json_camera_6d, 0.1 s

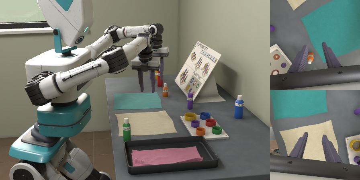R 62 -4 1623, 8 85 53, 97 6 -24, 45. L 116 -70 1819, 2 95 31, -97 -6 24, 45. Base. Camera 654, -2 -95 -32
{"right": {"position": [0.062, -0.004, 1.623], "rotation": [0.237, -0.530, 0.814, 0.968, 0.059, -0.243], "gripper": 0.045}, "left": {"position": [0.116, -0.070, 1.819], "rotation": [-0.250, 0.310, -0.917, -0.968, -0.058, 0.244], "gripper": 0.045}, "base": [0.000, 0.000, 0.000]}

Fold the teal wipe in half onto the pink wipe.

{"right": {"position": [0.062, -0.004, 1.623], "rotation": [0.237, -0.533, 0.813, 0.968, 0.059, -0.244], "gripper": 0.045}, "left": {"position": [0.116, -0.070, 1.819], "rotation": [-0.250, 0.312, -0.917, -0.968, -0.060, 0.243], "gripper": 0.045}, "base": [0.000, 0.000, 0.107]}
